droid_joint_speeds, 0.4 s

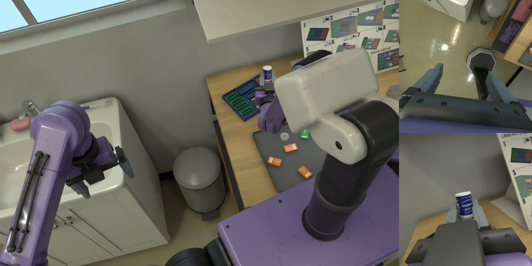R joints 108 -10 5 91 -115 -90 -166, 661 -256 928, 89 -45 -3, -45 -89 0, 31. L joints 159 80 60 120 9 -158 -67, 340 341 1205, 0 0 -100, 0 -100 0, 94. Torso joints 768. Base. Camera -71 197 1827, 56 -12 -82, -39 -91 -14

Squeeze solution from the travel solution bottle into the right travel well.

[0.00, 0.00, 0.00, 0.00, 0.00, 0.00, 0.00, 0.99, 0.00, 0.00, 0.00, 0.00, 0.00, 0.00, 0.00, 0.00, 0.000, 0.000, 0.000, 0.000]
